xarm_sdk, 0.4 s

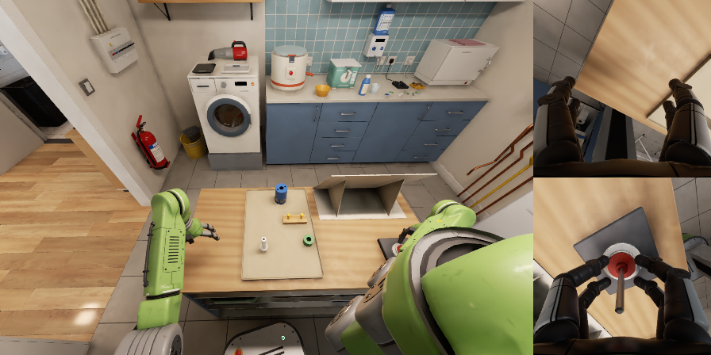R 254 -631 914, 1 -1 -100, -78 63 -2, 34, tips 19 -25 146, 18 25 146, -18 25 146, -18 -25 146. L 455 150 979, 0 0 -100, 31 -95 0, 126, tips 18 74 147, 18 -74 147, -18 -74 147, -18 74 147. Base. Camera 109 -23 1649, 66 -18 -73, -26 -97 0
right.set_servo_cartesian([254.4, -630.5, 913.9, -179.0, -0.2, -128.9])
right.set_gripper_position(231)
right.move_thumb(18.6, -24.9, 146.4)
right.move_index(18.4, 25.3, 146.3)
right.move_middle(-18.4, 25.5, 146.4)
right.move_ring(-18.4, -25.5, 146.1)
left.set_servo_cartesian([455.2, 150.0, 979.2, -179.8, -0.2, 18.2])
left.set_gripper_position(850)
left.move_thumb(18.4, 74.0, 146.6)
left.move_index(18.4, -74.1, 146.5)
left.move_middle(-18.4, -74.1, 146.5)
left.move_ring(-18.4, 74.1, 146.5)
base.move(0.0, 0.0, 0.0)

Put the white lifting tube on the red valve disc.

right.set_servo_cartesian([256.9, -626.0, 992.5, -179.0, -0.1, -128.8])
right.set_gripper_position(226)
right.move_thumb(18.7, -24.8, 146.2)
right.move_index(18.4, 24.7, 146.4)
right.move_middle(-18.4, 25.6, 146.4)
right.move_ring(-18.4, -26.1, 146.0)
left.set_servo_cartesian([455.2, 150.3, 979.2, -179.8, -0.2, 18.2])
base.move(0.0, 0.2, 0.0)
